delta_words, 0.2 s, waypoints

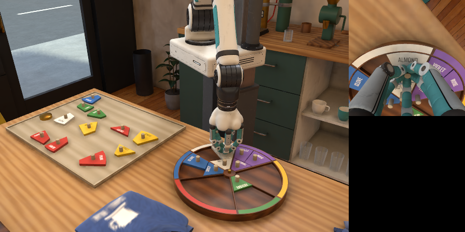R 148 594 881, 0 100 0, 60 0 -80, 7, tips 0 -11 146, 12 -4 147, 8 10 146, -7 9 147, -10 -3 146. Base. Camera 637, -1 47 88, 100 3 0

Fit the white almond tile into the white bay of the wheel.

R away 1 tipaway 0 open 2t500499500i501500500m501501500r499501500l499500500
